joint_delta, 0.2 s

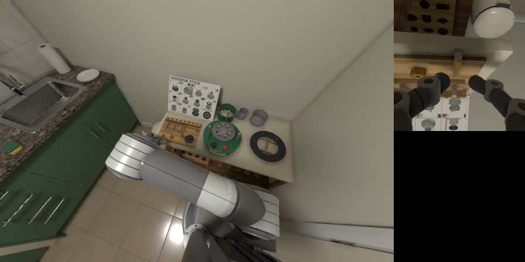R joints -86 62 -17 93 -69 34 36, 405 557 858, 66 4 -75, -1 100 4, 24, tips 0 -25 176, 30 124 157, 0 23 178, -30 125 157. Torso joints 854. Base. Camera 8 173 1709, 53 12 -84, 23 -97 0

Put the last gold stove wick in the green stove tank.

R481508485501489504525499t500500500i500501500m500500500r500500499 B500500500
